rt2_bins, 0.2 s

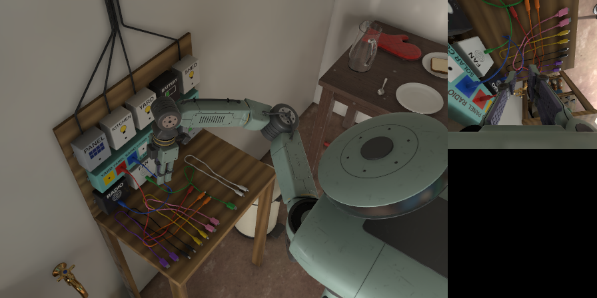R 697 69 215, 7 16 -98, -94 33 -1, 23. Base. Camera 81 568 1250, 39 -51 -77, -80 -60 0

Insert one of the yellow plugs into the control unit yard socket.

0 106 128 112 125 128 199 207 128 128 128
